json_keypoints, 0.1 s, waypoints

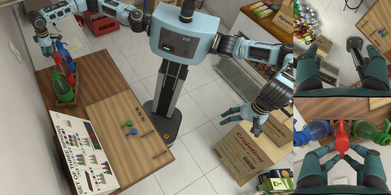R 304 -682 320, 4 -1 -100, 86 50 2, 29, tips 18 -22 130, 19 23 131, -19 11 131, -19 -11 131. L 465 345 505, 0 0 -100, 0 -100 0, 112, tips 19 66 131, 19 -66 131, -19 -66 131, -19 66 131. Base. Camera 901 75 1165, -52 -14 -84, -35 94 7
{"right": {"points": [299.5, -680.8, 440.0, 282.6, -694.5, 319.5, 324.9, -669.8, 320.7], "thumb": [18.3, -22.4, 129.9], "index": [18.6, 22.7, 130.5], "middle": [-18.6, 10.5, 130.6], "ring": [-18.6, -11.1, 130.5]}, "left": {"points": [465.5, 345.4, 624.8, 465.3, 279.5, 504.8, 465.2, 411.2, 504.8], "thumb": [18.6, 66.1, 131.0], "index": [18.6, -66.1, 131.0], "middle": [-18.6, -66.1, 131.0], "ring": [-18.6, 66.1, 131.0]}, "base": [0.0, 0.0, 0.000]}

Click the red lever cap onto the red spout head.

{"right": {"points": [299.3, -680.9, 430.7, 289.0, -690.7, 310.4, 318.2, -673.6, 311.3], "thumb": [18.6, -3.1, 122.9], "index": [17.6, -9.4, 114.5], "middle": [-19.6, -18.6, 112.5], "ring": [-19.6, 17.1, 113.5]}, "left": {"points": [465.3, 346.1, 624.7, 465.2, 280.1, 504.8, 465.1, 411.8, 504.6]}, "base": [-0.1, -0.3, 0.000]}
